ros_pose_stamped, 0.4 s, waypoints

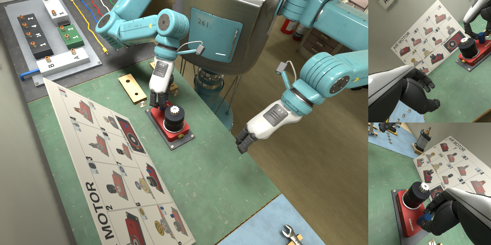R 501 -30 79, -2 2 -100, 100 3 -2, 15, tips 15 29 124, 21 59 126, 4 59 125. L 556 248 140, 0 0 -100, -86 51 0, 29, tips 15 -25 124, 24 -69 126, 7 -69 125. Base. Camera 879 171 621, -52 -17 -84, -42 91 8
right_pose: {position: {x: 0.5014, y: -0.0295, z: 0.0790}, orientation: {x: -0.696, y: -0.718, z: -0.002, w: 0.014}}
right_gripper: {position: 0.0147}
right_thumb: {thumb_x: 0.0146, thumb_y: 0.0293, thumb_z: 0.1238}
right_index: {index_x: 0.0215, index_y: 0.0586, index_z: 0.1258}
right_middle: {middle_x: 0.0043, middle_y: 0.0594, middle_z: 0.1250}
left_pose: {position: {x: 0.5561, y: 0.2478, z: 0.1397}, orientation: {x: -0.497, y: 0.868, z: 0.001, w: 0.000}}
left_gripper: {position: 0.0287}
left_thumb: {thumb_x: 0.0154, thumb_y: -0.0253, thumb_z: 0.1242}
left_index: {index_x: 0.0236, index_y: -0.0690, index_z: 0.1258}
left_middle: {middle_x: 0.0065, middle_y: -0.0691, middle_z: 0.1253}
base: {forward: 0.0000, left: 0.0000, turn_left: 0.000}

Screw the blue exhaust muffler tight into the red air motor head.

right_pose: {position: {x: 0.5024, y: -0.0305, z: 0.0778}, orientation: {x: -0.900, y: -0.436, z: -0.005, w: 0.016}}
right_gripper: {position: 0.0006}
right_thumb: {thumb_x: 0.0178, thumb_y: 0.0428, thumb_z: 0.1207}
right_index: {index_x: 0.0203, index_y: 0.0488, index_z: 0.1227}
right_middle: {middle_x: 0.0043, middle_y: 0.0560, middle_z: 0.1241}
left_pose: {position: {x: 0.5562, y: 0.2479, z: 0.1395}, orientation: {x: -0.497, y: 0.868, z: 0.001, w: 0.000}}
left_gripper: {position: 0.0286}
left_thumb: {thumb_x: 0.0155, thumb_y: -0.0252, thumb_z: 0.1242}
base: {forward: 0.0002, left: 0.0000, turn_left: 0.000}
